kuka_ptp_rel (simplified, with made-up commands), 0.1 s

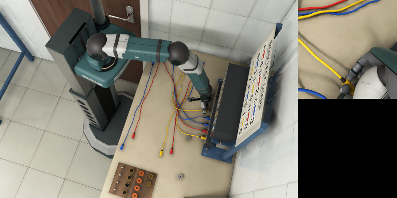R joints -18 78 79 9 -94, 598 143 850, 41 -50 -77, -17 78 -60, 2, tips 17 34 106, 18 57 108, 7 45 62. Torso joints 877. Base. Camera 575 -499 2420, -18 33 -93, 88 47 -1

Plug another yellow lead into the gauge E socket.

PTP_REL {A1 0.00, A2 0.56, A3 -1.65, A4 2.16, A5 0.77}
GRIP(0.0)
